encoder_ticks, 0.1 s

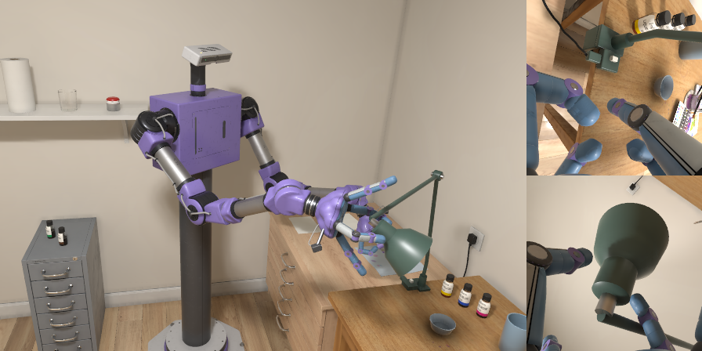R joints 49 -1 70 38 -45 -101, 961 -174 1236, 95 29 -11, -29 96 1, 76, tips 0 -51 179, 146 0 158, 0 45 179, -142 0 161. L joints 26 6 80 23 -75 -130, 799 327 870, 66 7 -75, 63 48 61, 15, tips 0 0 179, 34 0 132, 0 -34 132, -34 0 132. Camera 1350 -1133 1761, -60 71 -37, 75 66 5
2609,2039,2846,2477,1531,902,76,0,-51,179,146,0,158,0,45,179,-142,0,161,2338,2118,2955,2314,1196,573,15,0,0,179,34,0,132,0,-34,132,-34,0,132

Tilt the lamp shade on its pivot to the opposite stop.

2622,2034,2819,2469,1547,890,73,0,-47,179,146,0,158,0,47,179,-147,0,157,2338,2119,2955,2316,1196,573,16,0,0,179,34,0,132,0,-34,133,-34,0,132
